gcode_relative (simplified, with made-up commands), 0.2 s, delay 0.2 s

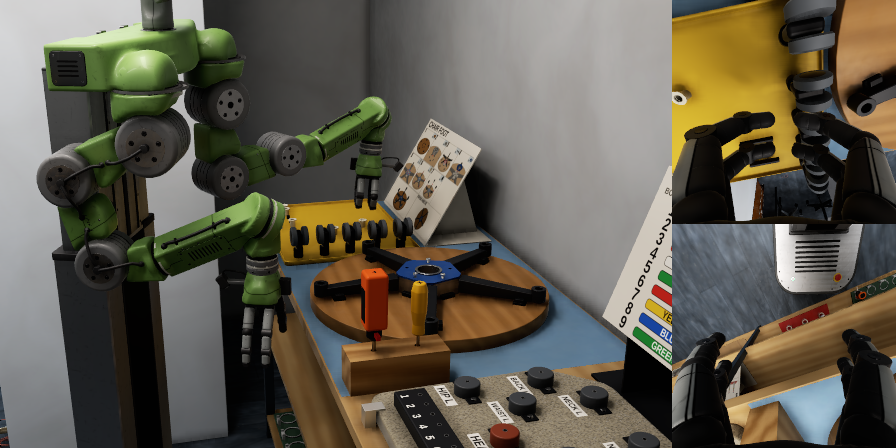R 266 -180 59, 0 0 -100, 0 100 0, 126, tips 18 -74 147, 18 74 147, -18 74 147, -18 -74 147. L 372 522 112, -9 -11 -99, 18 -98 9, 18, tips 19 17 131, 18 -17 131, -18 -17 131, -18 17 130. Base. Camera 629 -1594 782, -15 94 -32, 99 15 -1

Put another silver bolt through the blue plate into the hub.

T2 G91 G1 X-38.7 Y38.7 Z-2.1 A0.5 B-0.3 C-0.4 S17.8
